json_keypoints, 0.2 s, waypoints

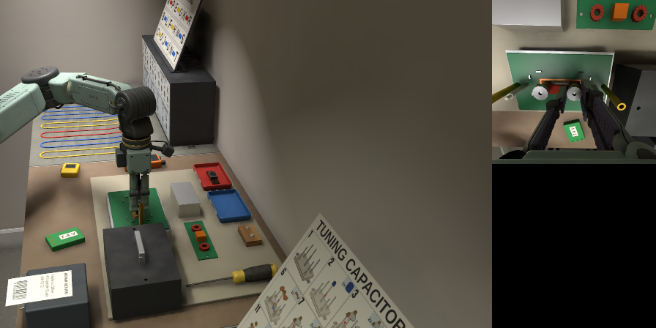R 609 7 92, 0 0 -100, 2 -100 0, 23. Base. Camera 473 -1078 750, 31 84 -45, 95 -31 7
{"arm": {"points": [608.6, 6.6, 212.2, 608.6, 28.2, 92.2, 609.4, -14.6, 92.2]}, "base": [0.0, 0.0, 0.000]}

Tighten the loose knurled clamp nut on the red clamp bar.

{"arm": {"points": [609.7, 6.7, 212.2, 614.7, 21.7, 92.2, 603.5, -8.2, 92.2]}, "base": [0.1, 0.0, 0.000]}
